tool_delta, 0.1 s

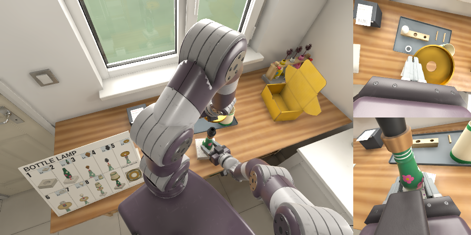R 164 834 386, -44 47 76, 87 0 50, 55. L 116 618 442, -13 88 46, 96 -1 28, 3. Base. Head 50 56. Camera 905, 0 83 56, 100 0 0

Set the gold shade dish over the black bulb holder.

R500500500500500500488 L460481486500499501497 B500500500
